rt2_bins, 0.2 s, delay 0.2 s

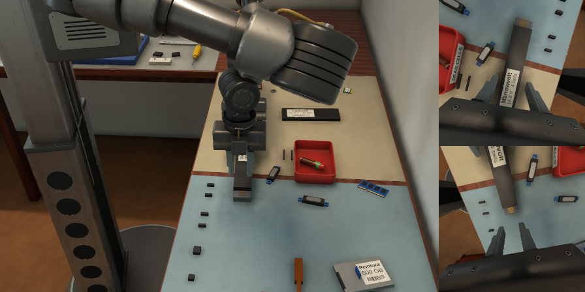R 320 -211 107, 0 0 -100, 98 -18 0, 30. L 350 -54 56, -5 -31 -95, -98 18 0, 58. Base. Camera 225 -989 779, 5 79 -61, 99 -10 -4

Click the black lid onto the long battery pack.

0 128 128 128 128 128 128 186 130 139 138 128 128 128 121 128 128 128
